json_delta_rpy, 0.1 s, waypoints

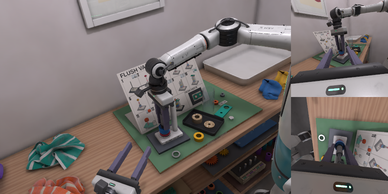R 532 -18 106, 0 0 -100, 85 -52 0, 41. L 503 191 176, 15 -99 0, -99 -15 0, 60. Base. Camera 162 523 682, 53 -65 -55, -83 -54 -15

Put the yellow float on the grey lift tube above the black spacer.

{"right": {"position": {"x": 0.0, "y": 0.0, "z": 70.0}, "rotation": {"roll": 0.2, "pitch": 0.0, "yaw": -0.2}}, "left": {"position": {"x": 0.5, "y": -0.7, "z": 0.0}, "rotation": {"roll": 0.4, "pitch": 0.0, "yaw": 0.1}}, "base": {"forward": 0.3, "left": 0.0, "turn_left": 0.0}}
